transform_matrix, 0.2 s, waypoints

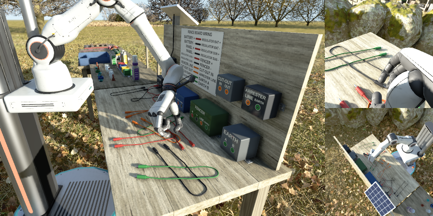R 593 -202 44, 28 -32 -91, -76 -66 0, 12, tips 24 43 154, 24 91 157, 9 61 105, -14 57 94, -30 55 85. Base. Camera 497 -906 495, 7 91 -42, 100 -7 0
matrix: 0.594 -0.755 0.276 0.593 -0.685 -0.655 -0.319 -0.202 0.422 0.001 -0.906 0.044; gripper: 0.012; thumb: 0.024 0.043 0.154; index: 0.024 0.091 0.157; middle: 0.009 0.061 0.105; ring: -0.014 0.057 0.094; little: -0.030 0.055 0.085
base: 0.000 0.000 0.000

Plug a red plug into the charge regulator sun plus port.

matrix: 0.594 -0.755 0.277 0.598 -0.684 -0.656 -0.319 -0.206 0.423 0.000 -0.906 0.042; gripper: 0.013; index: 0.024 0.091 0.156; middle: 0.009 0.062 0.105
